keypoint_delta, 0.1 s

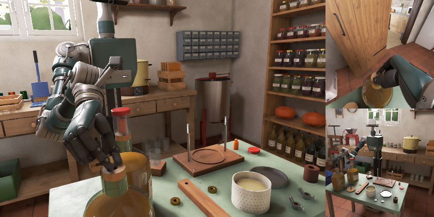R -109 195 379, 52 82 -24, -37 -3 -93, 2, tips 19 33 126, 17 57 127, 6 43 74, -10 40 66, -21 39 60. Base. Camera 455, -1 24 97, 100 4 0

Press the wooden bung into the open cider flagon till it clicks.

R502519498493504502496505511t496509499i500493499m500500500r500500499l500500500
